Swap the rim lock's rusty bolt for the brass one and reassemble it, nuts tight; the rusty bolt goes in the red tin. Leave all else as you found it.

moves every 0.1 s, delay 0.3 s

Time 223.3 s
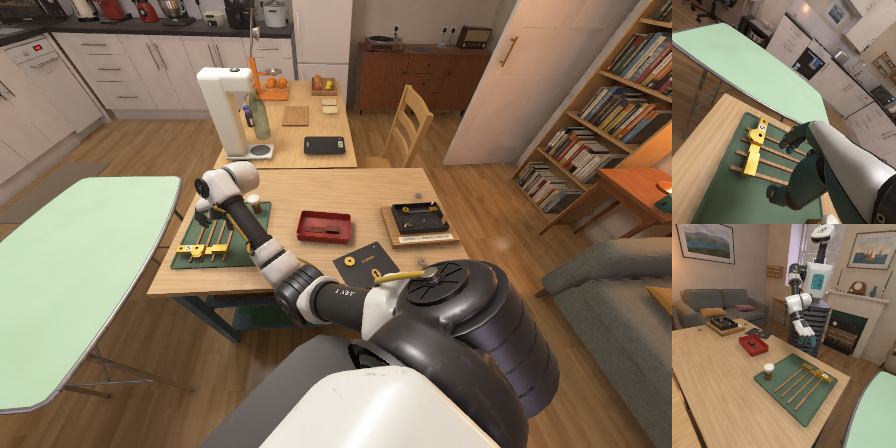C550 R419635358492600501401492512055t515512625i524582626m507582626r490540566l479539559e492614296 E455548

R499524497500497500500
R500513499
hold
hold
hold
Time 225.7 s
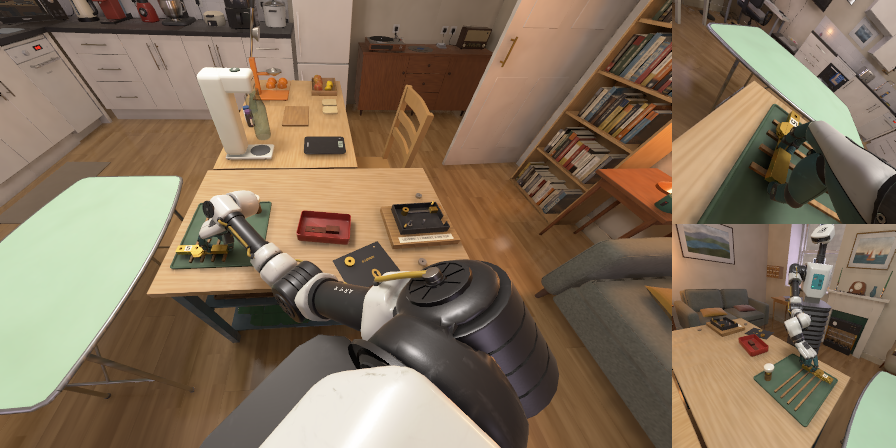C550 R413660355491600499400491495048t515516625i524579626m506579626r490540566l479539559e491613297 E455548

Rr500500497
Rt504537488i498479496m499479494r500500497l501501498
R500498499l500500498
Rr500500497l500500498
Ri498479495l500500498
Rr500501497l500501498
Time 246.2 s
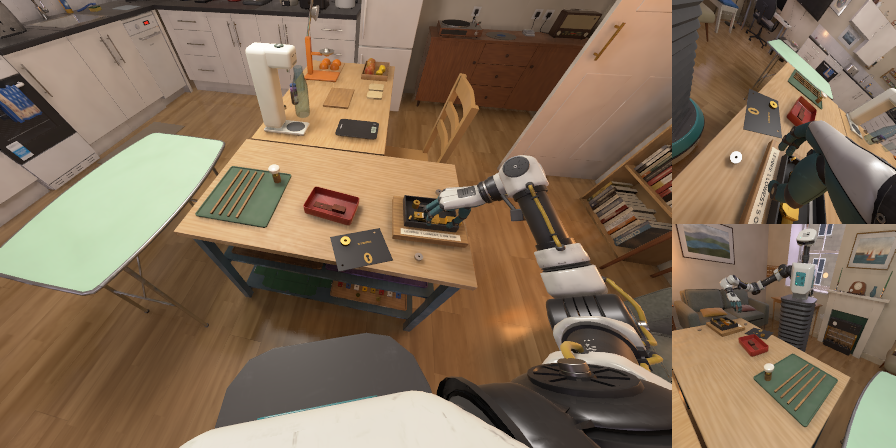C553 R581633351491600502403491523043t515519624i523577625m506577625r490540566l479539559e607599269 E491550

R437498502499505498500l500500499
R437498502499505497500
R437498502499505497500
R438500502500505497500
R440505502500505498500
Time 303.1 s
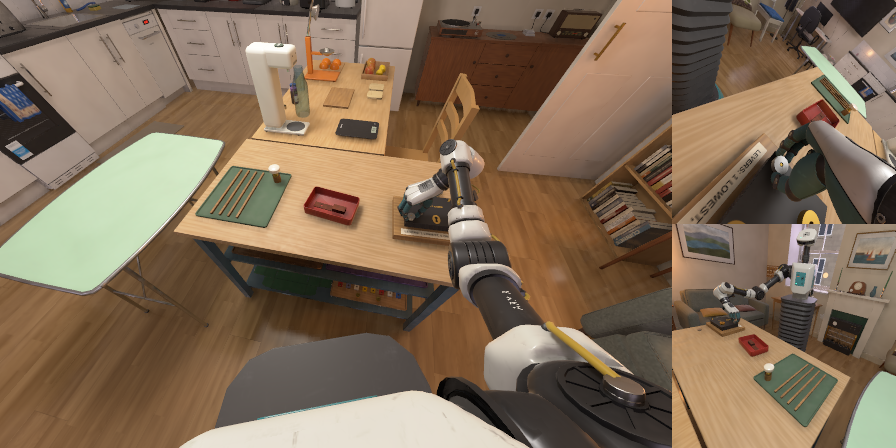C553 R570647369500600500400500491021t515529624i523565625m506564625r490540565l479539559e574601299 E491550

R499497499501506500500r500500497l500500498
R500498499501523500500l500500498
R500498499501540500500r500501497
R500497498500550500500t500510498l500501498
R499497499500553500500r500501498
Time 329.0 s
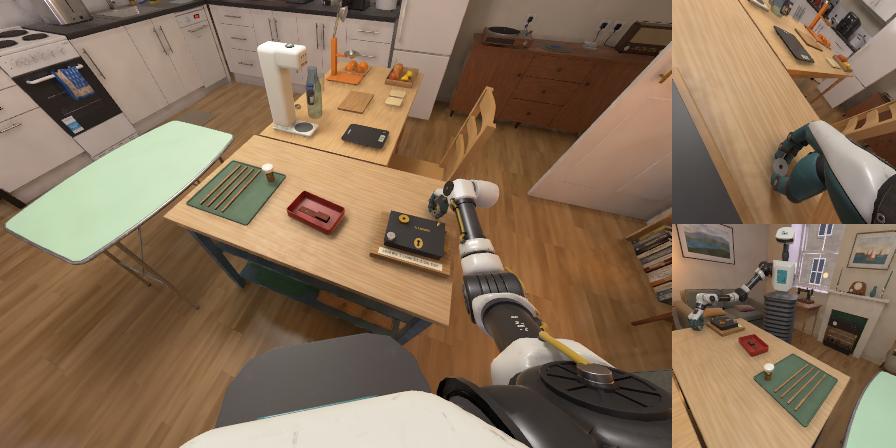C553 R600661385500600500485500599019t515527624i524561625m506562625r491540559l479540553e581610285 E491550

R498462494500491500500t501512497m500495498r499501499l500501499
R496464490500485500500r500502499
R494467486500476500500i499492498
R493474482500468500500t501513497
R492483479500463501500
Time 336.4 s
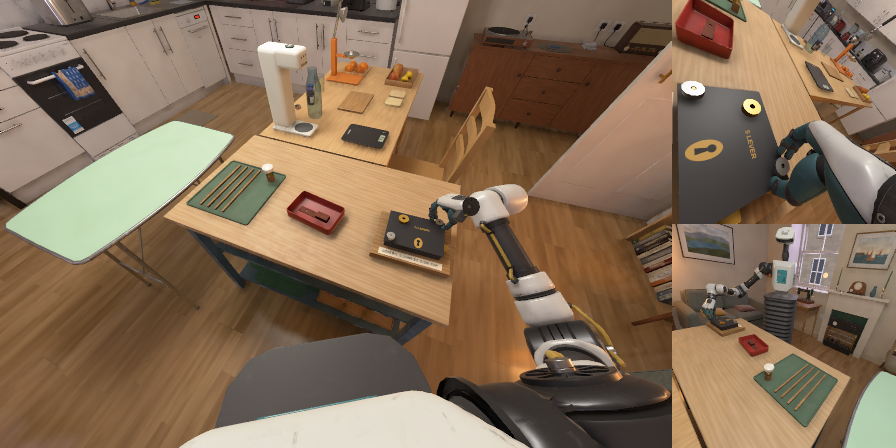C553 R591646362501600500452501588033t515523624i524570626m506571625r490540566l479539559e603608262 E491550

R499498500499447500500
R498498499499449500500t500504500i500494499m500495500
R497497499499465500500t500505500i500494500m500495500
R498497498500484500500t500505500i500495500m500495500
Rt500501500i500495500m500495500
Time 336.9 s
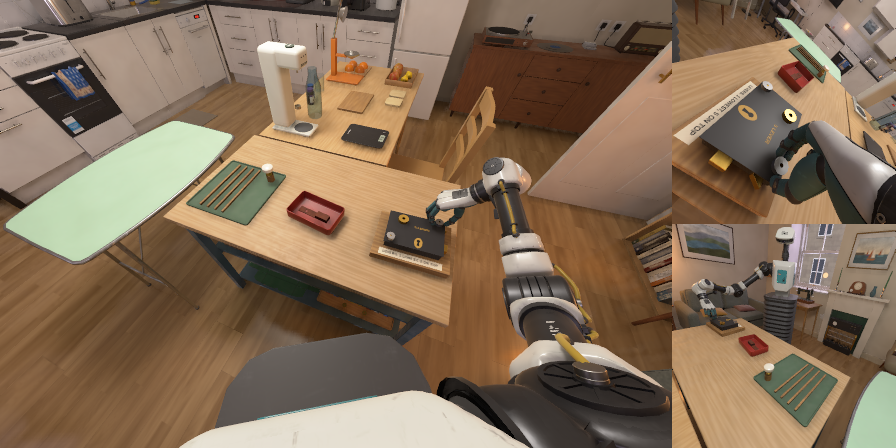C553 R592646362501600500402501522027t515525625i524566626m506567625r490540566l479539559e594602284 E491550

R501498497500503500500i500500499m500495500
R501499498500520499500t500505499i500497499m500499500
R501499498500539499500t501511498i499495499m500498499r500500499l500500499
R500498498500551499500t502516496i499492498m499495497r500500497l500500497
R499498498500553500500t503517495i498490497m499492496
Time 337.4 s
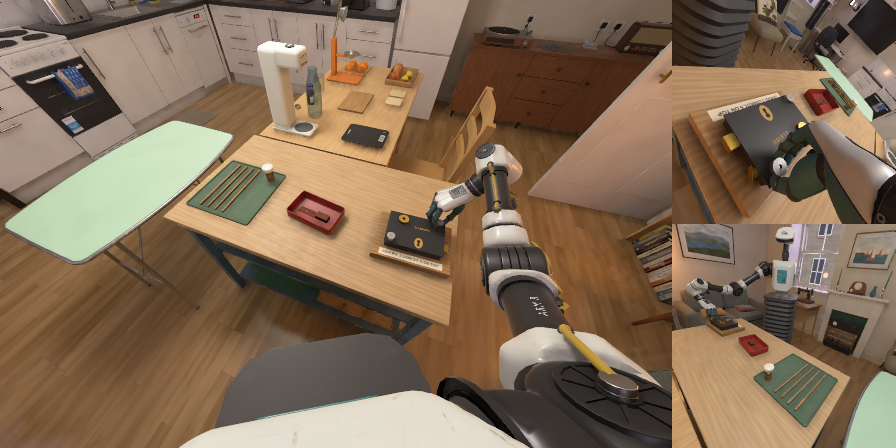C553 R591646362500600500400500492021t515525625i524562626m506561626r490540566l479539559e587598293 E491550

R499498498500553501500r500500497l501500497
R498498498501552501500r500500497l501501498
R498498498501551500500t504515496i498490497l501501498
R498498498501551500500r500500497l500500498
R498498498501553500500
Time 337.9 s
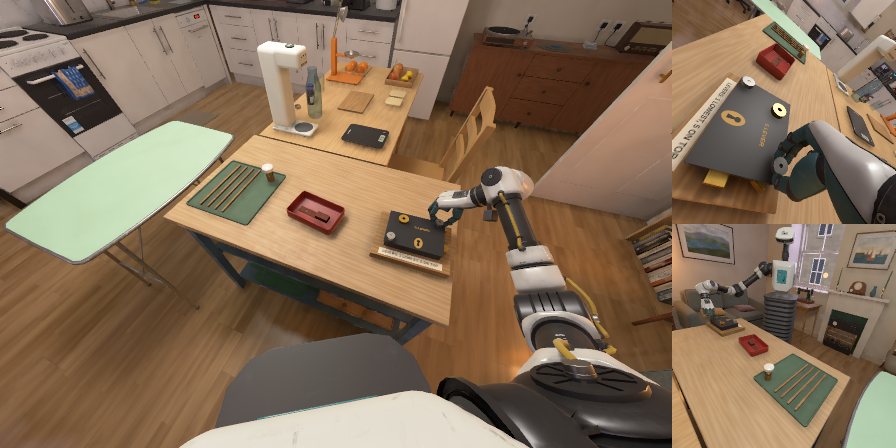C553 R591646362501600499420501561018t513529624i524562626m506561625r490540563l479539556e601605271 E491550

R498498498501554500500t505515496r500501497l500500498
R498498498500557500500
R498498499500559500500
R497498499500563499500r499501498l500501499
R497498499500566499500
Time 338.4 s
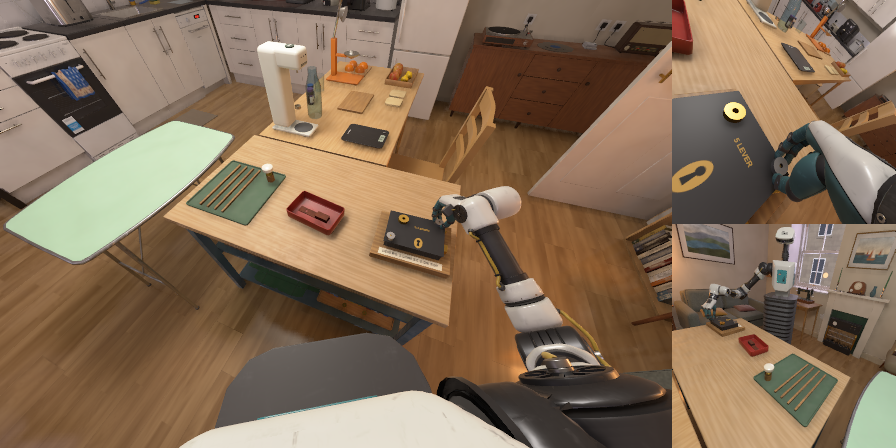C553 R592646362500600500493500600018t513529624i524562626m506561625r491540559l479540553e598613259 E491550

R497498499500567499500
R497498499500568499500i498489496r500502499l500501499
R497497499500568499500
R497497500500568499500
R497497500500555499500t502508498i499494498m500496498r500499500
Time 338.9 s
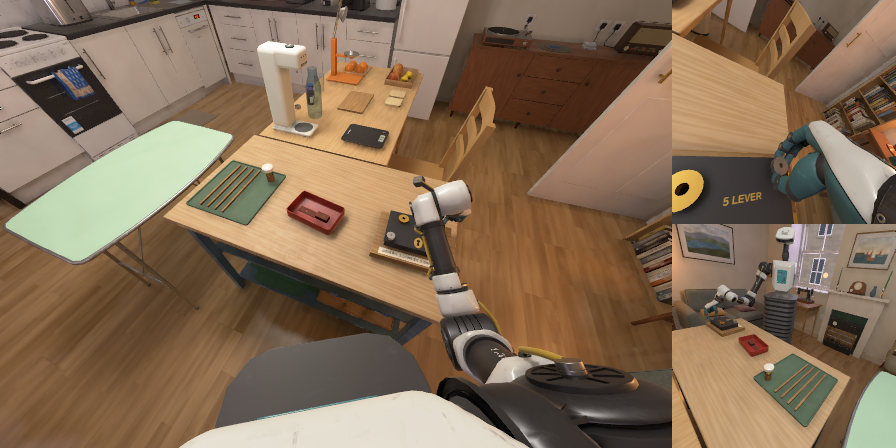C553 R592646362499600500581501558018t514528624i524562626m506561625r490542556l478541552e569624271 E491550

R497497500500532499500t500501500i500500501m500499500
Rt500498500i500502500m500502500
Rt500495500i500503500m500503500
R499498499500487500500t501492500i500509499m500507499r500499502l500499501
R499499500500463500500t501496500i499508499m500508499r500499504l500499503
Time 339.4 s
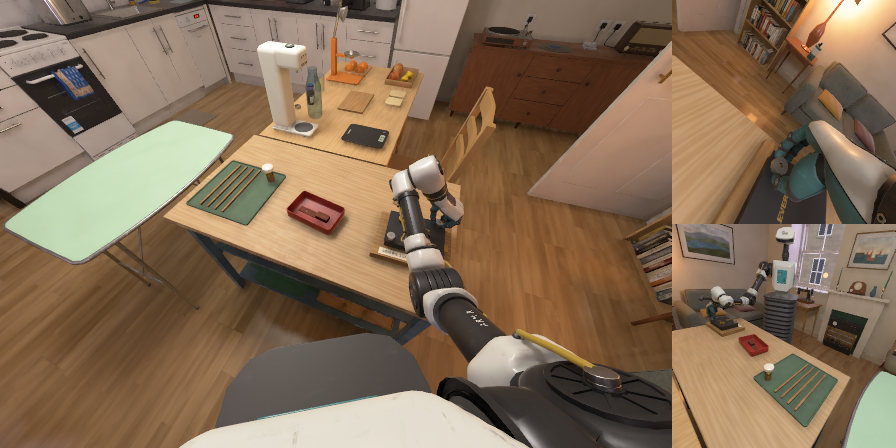C553 R592646361500600500595500469020t514528624i524563626m506563626r490542556l478542551e556614291 E491550

R500499499500443500500i499505499l500499503
R500498498500434500500i499500500m500501500r500499506l501498506
R500497498501433500500i500498500l500500504
R500498499501432500500r500500504
R499498499501433500500r500500502l500500502
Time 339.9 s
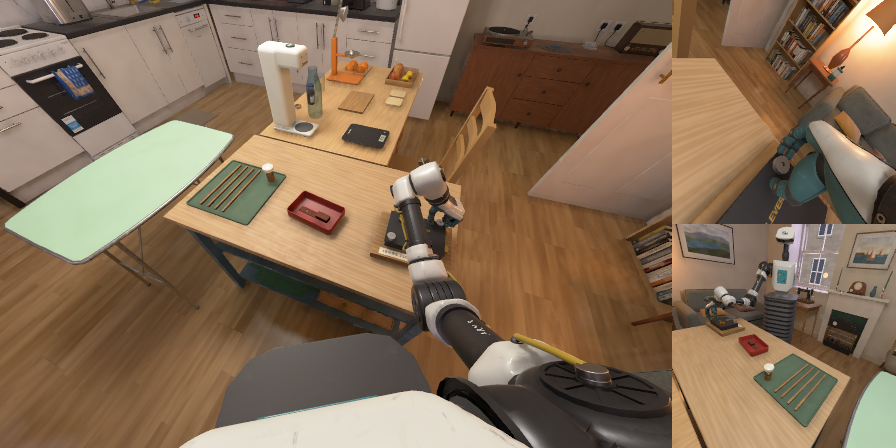C553 R592646362500600499600500508035t514522624i524572625m506572625r490541559l478541553e559620282 E491550

R499498499500436500500r500500502l501499502
R498497499500438501500l501499502
R499497500500442501500r500500501
R499497500500445501500
R500498499500448501500
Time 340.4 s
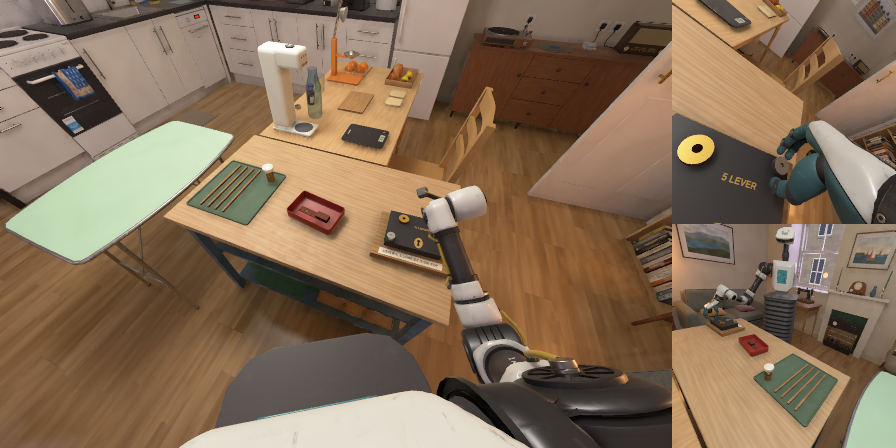C553 R592646362501600499539500592033t515522624i524571625m506571625r490540565l478540559e583622262 E491550

R500498499500449501500
R500498500500450502500
R500497501500450502500
R500497500500449501500
R499498500500447500500t500505500i500495500m501496500
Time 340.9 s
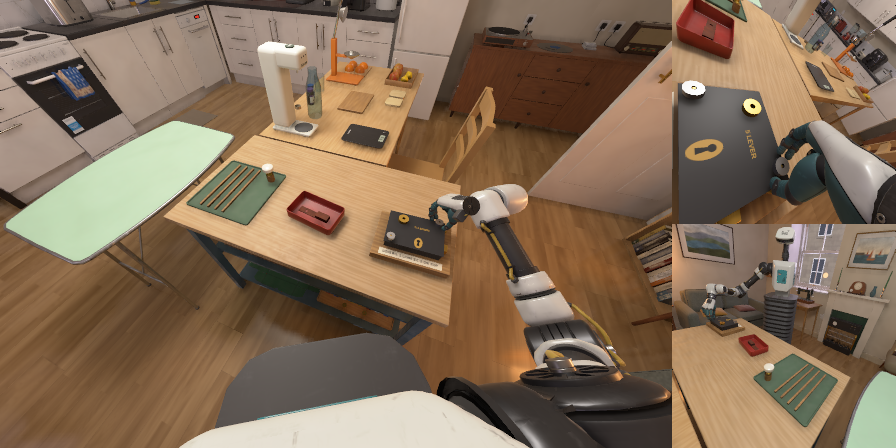C553 R591646361502600499451501587033t515522624i524571625m506571625r490540566l479539560e603607262 E491550

R499498499500446500500
R498498499500449500500t500505500i500495500m500496500
R498497498500466500500t500505500i500495500m500496500
Ri500495500m500496500
Rt500500499i500495500m500496500
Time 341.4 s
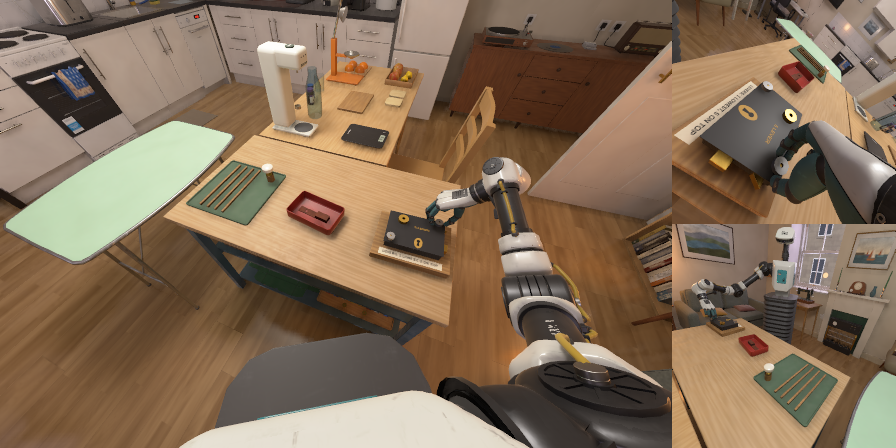C553 R592646362500600500402500521027t515526624i524567625m507568625r490540566l479539560e594602284 E491550

R500498498500500499500t500500499i500500499m500496500
Rt500504499i500498499m499500500
Rt501510498i499496499m500499499r500500499l500500499
R500499499500511499500t501511498i499494499m500498499r500500497l500500497
R500499499500530499500t500511498m500496499l501500497
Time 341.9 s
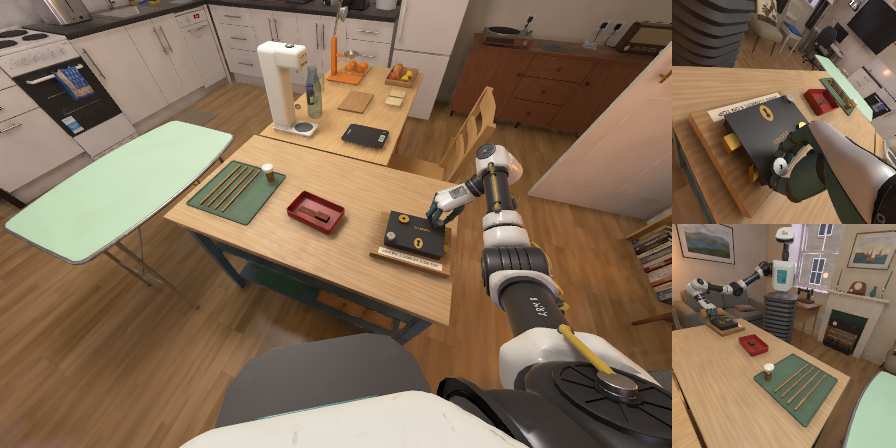C553 R591646362500600500400500491022t515526624i524563626m506563625r490540566l479539560e587598293 E491550

R500498499500546500500t501511497i499493498m500496498r500500497
R499498498500552500500t501512497i498492498m500495498r500500497l501501498
R499498499501552501500t502513497l500500498
R498498499501552500500t503514496i498491497m500493497r500500497l500500498
R498498499501551500500r500500497l500500498
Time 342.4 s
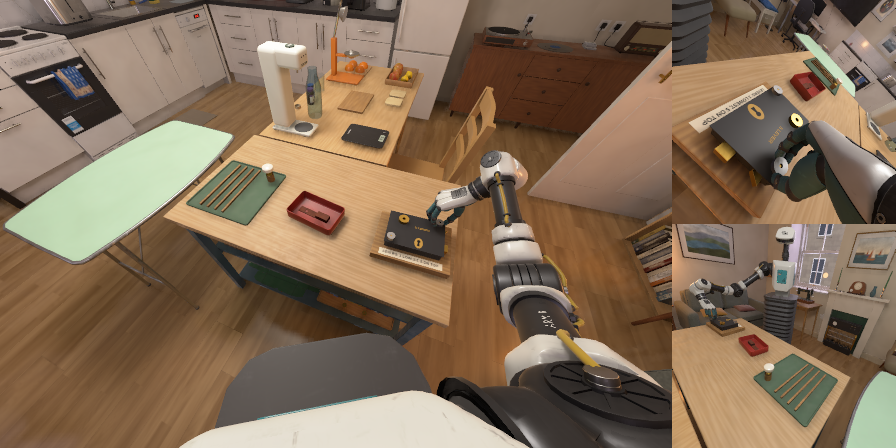C553 R592646362501600500403501523019t514529624i524563626m506563625r490540563l479539557e594602283 E491550

R498498499501550500500l500501498
R499498499501551500500r500501498l500501498
R498498499501553500500
R498498499501555500500
R498498499500558499500t504514496r499501499l500501499
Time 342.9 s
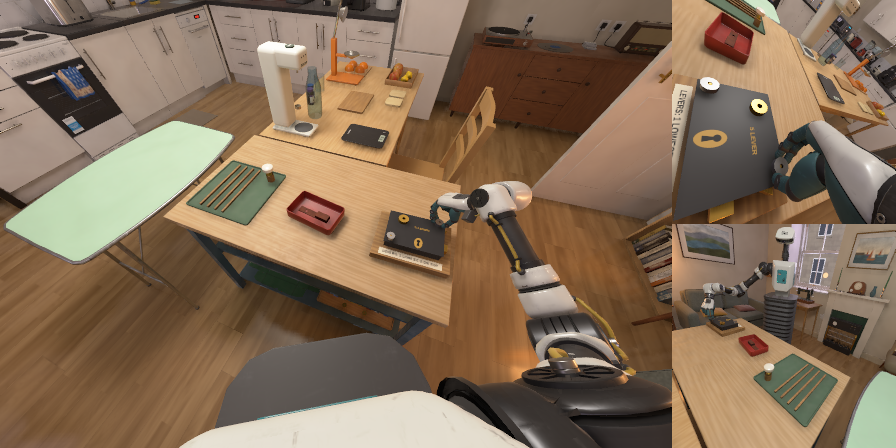C553 R591646362500600499452501588018t514529624i524562626m507563625r490540559l479540553e603607263 E491550

R499498499500560499500
R499498499500564499500
R498498499500566499500i498491497r500501499
R498498499499567499500
R498498499499568499500
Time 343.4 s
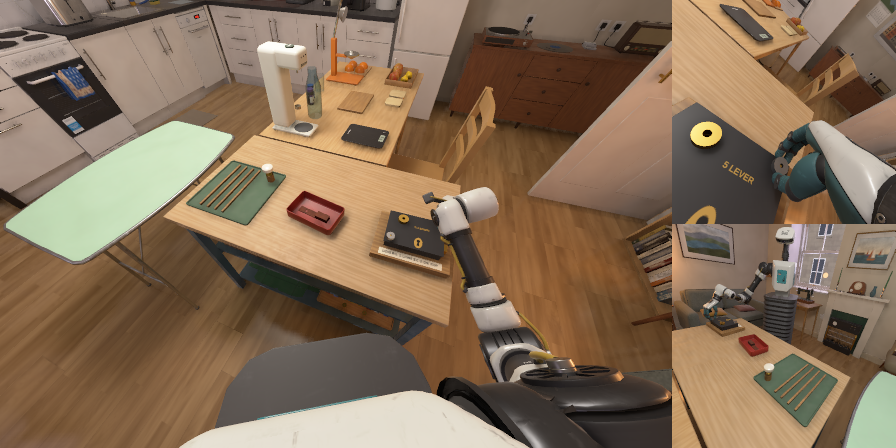C553 R591646362499600500531500595018t514529624i524563626m507563625r490541557l478541552e584622262 E491550

R498498499499568499500
R498498499499564499500t503510497i499493498m499495498
R498497499499544499500t501504499i500498499m500498499
R498497499499520500500t500499500i500501500m500501500
Rt500497500i500503500m501503500
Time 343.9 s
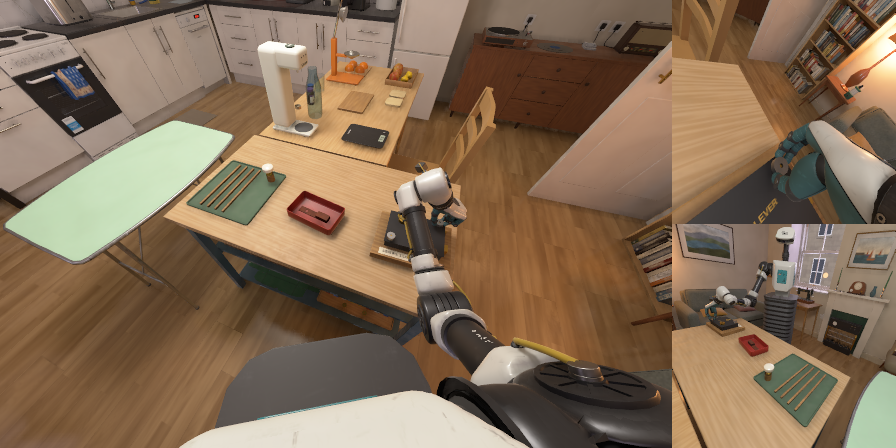C553 R592646362500600501600500506018t514529624i524563625m507563625r490542556l478542551e559620282 E491550

R498498499500496500500t501495500i499505500m500505500
R498498499500475500500t501494500i499507500m500506500r500500503l500499501
R499499499500452500500t501497500r500499504l501498505
R500499498499437500500i500502500r500498507l500499504
R500498498500433500500l500499503
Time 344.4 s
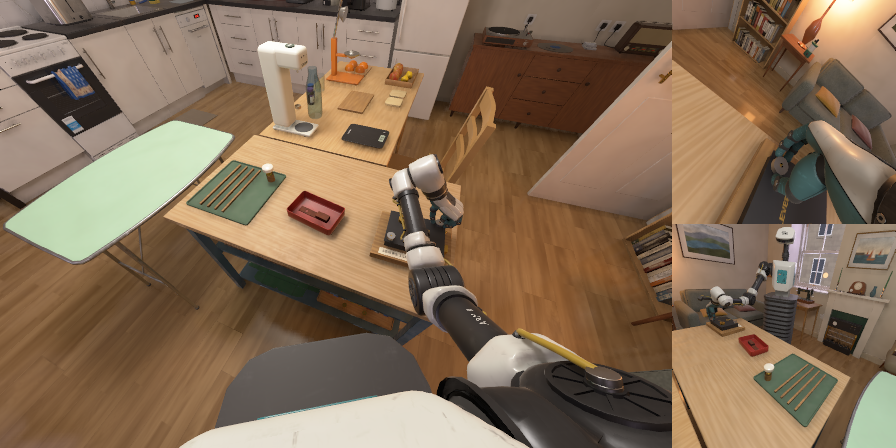C553 R592646362500600500595500469025t514526624i524566626m507566625r490542556l478542551e556614291 E491550

R500498498500432500500r500499505l500500502
R499498499501432500500r500500502
R499498499501435500500r500500502l501500502
R498498499500437501500
R499498499500441501500l500500502
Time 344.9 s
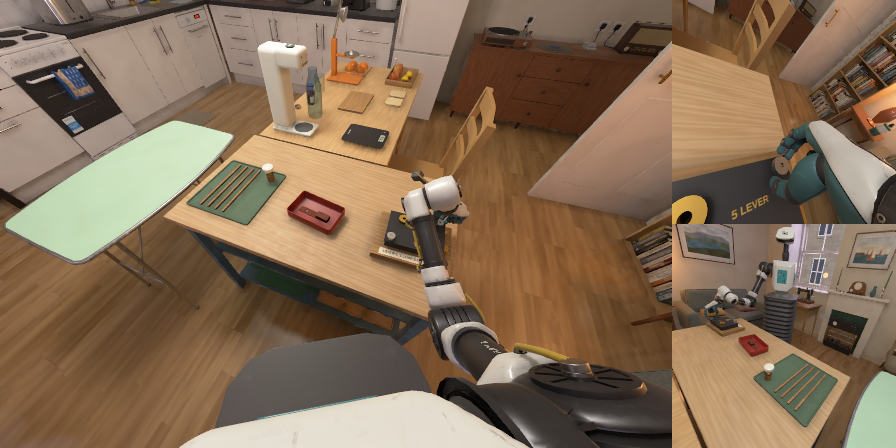C553 R592646362500600499581500559033t515523624i524571626m506571625r490540564l478540556e569624271 E491550

R499498500500444501500
R499498500500447501500
R500498500500448501500l501499501
R500497500500450501500
R500497500500450501500
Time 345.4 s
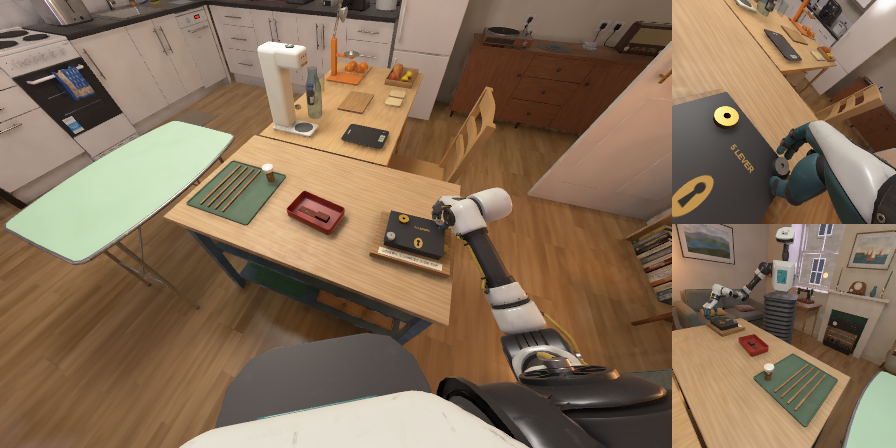C553 R591647362501600499492501600033t515523624i524571626m506571625r490540566l478540559e597614259 E491550

R500497500499450501500
R500498500499448501500t500504500i500494500m500495500
R499498500500447501500
R499498499500446500500t500504500i500494499m500495500
R498497498500457500500t500503500i500494499m500495500
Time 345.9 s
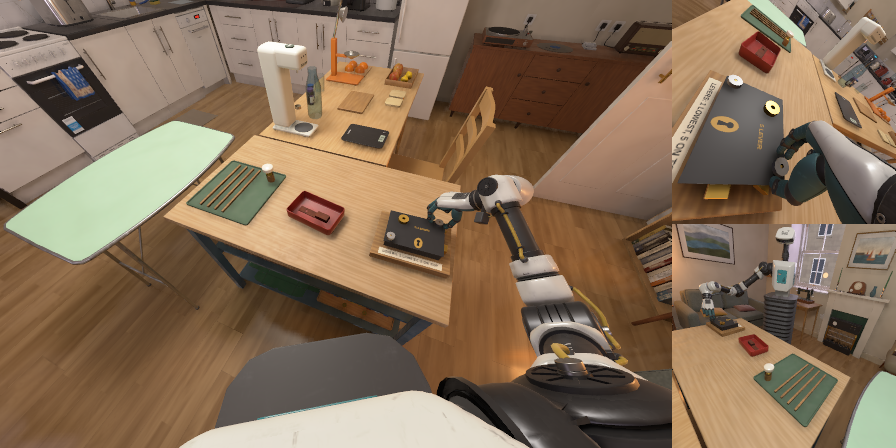C553 R592646362501600500420501560033t515523624i524571626m506571625r490540566l479539560e601605271 E491550

R498497498499476500500t500503500i500499500m500495500
Rt499499500m500495500
R499498498500499499500i500502500m500495500
R500498498500510499500t499505499i500498499m500499499
R500499499500529499500t500511498i499495499m500497498r500501498l500501498
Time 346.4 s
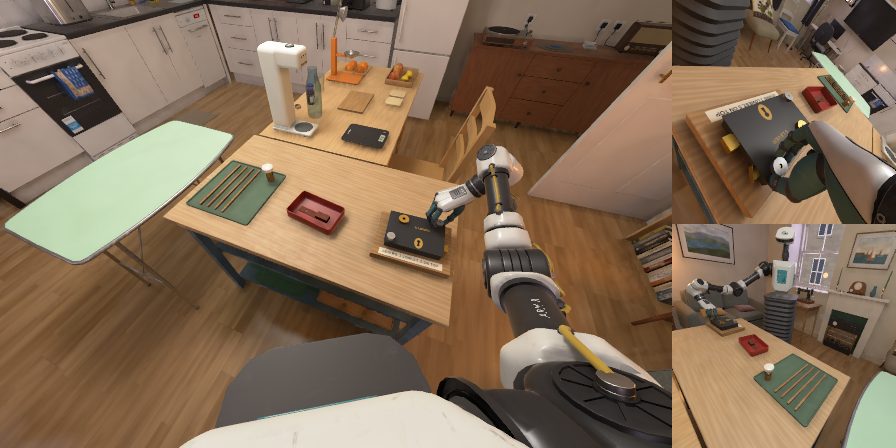C553 R591646361500600500400500492022t516526625i524563625m506563625r490540566l479539560e588598293 E491550

R501499498500546499500t501513497i499495499r500500497l501500497
R500498498501552500500t501512497i499495499m499494498r500500497l501500497
R499498498501553500500t502512497i499494498m499493497r500500497l501500497
R498498498501552501500t503513497i499493498m499492497r500500497
R498498499501552500500r500500497l500500498
